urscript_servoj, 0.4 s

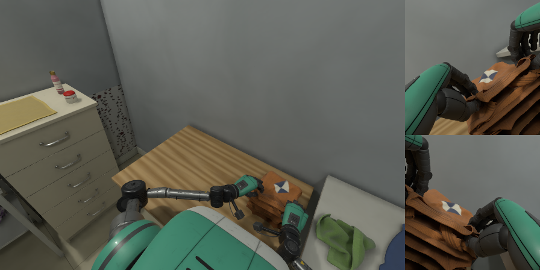R joints 83 48 -80 126 -3 -70 84, 600 -66 98, 64 11 -76, 76 7 65, 6, tips 15 38 123, 21 59 125, 4 59 125, -12 59 122, -27 61 110. L joints 65 54 -59 124 7 -42 69, 603 62 100, 57 -34 -75, -72 24 -66, 3, tips 15 -39 124, 21 -57 125, 4 -57 125, -13 -56 121, -27 -57 109. Torso joints 129. Base. Camera 48 -37 812, 62 47 -63, 62 -79 3
servoj([1.4459, 0.8458, -1.3899, 2.2032, -0.0467, -1.2166, 1.4736]) # right
rq_move(239) # right
set_thumb([0.015, 0.038, 0.123]) # right
set_index([0.021, 0.059, 0.125]) # right
set_middle([0.004, 0.059, 0.125]) # right
set_ring([-0.012, 0.059, 0.122]) # right
set_little([-0.027, 0.061, 0.110]) # right
servoj([1.1343, 0.9376, -1.0308, 2.1649, 0.1234, -0.7340, 1.1977]) # left
rq_move(247) # left
set_thumb([0.015, -0.039, 0.124]) # left
set_index([0.021, -0.057, 0.125]) # left
set_middle([0.004, -0.057, 0.125]) # left
set_ring([-0.013, -0.056, 0.121]) # left
set_little([-0.027, -0.057, 0.109]) # left
set_torso([0.129])
set_base([0.000, 0.000, 0.0000])

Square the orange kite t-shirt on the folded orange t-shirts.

servoj([1.4507, 0.8465, -1.3838, 2.2036, -0.0333, -1.2169, 1.4679]) # right
rq_move(201) # right
set_thumb([0.015, 0.029, 0.124]) # right
set_index([0.021, 0.065, 0.125]) # right
set_middle([0.004, 0.066, 0.125]) # right
set_ring([-0.012, 0.066, 0.122]) # right
set_little([-0.027, 0.067, 0.110]) # right
servoj([1.1358, 0.9400, -1.0300, 2.1685, 0.1274, -0.7365, 1.1963]) # left
rq_move(213) # left
set_thumb([0.015, -0.030, 0.124]) # left
set_index([0.021, -0.063, 0.125]) # left
set_middle([0.004, -0.063, 0.126]) # left
set_ring([-0.013, -0.064, 0.121]) # left
set_little([-0.027, -0.066, 0.109]) # left
